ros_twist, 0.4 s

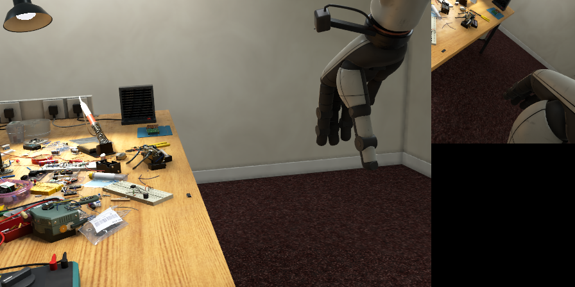R 295 391 874, 0 0 -100, 100 0 0, 136, tips 21 -15 175, 30 148 177, 6 149 178, -18 150 173, -40 147 146. Camera -384 711 1064, 96 -14 -24, -16 -99 -5

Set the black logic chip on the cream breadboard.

twist: {linear: {x: 0.001, y: 0.000, z: -0.070}, angular: {x: 0.00, y: 0.00, z: 0.00}}
gripper: {position: 0.136}
thumb: {thumb_x: 0.000, thumb_y: 0.000, thumb_z: 0.000}
index: {index_x: 0.000, index_y: 0.000, index_z: 0.000}
middle: {middle_x: 0.000, middle_y: 0.000, middle_z: 0.000}
ring: {ring_x: 0.000, ring_y: 0.000, ring_z: 0.000}
little: {little_x: 0.000, little_y: 0.000, little_z: 0.000}
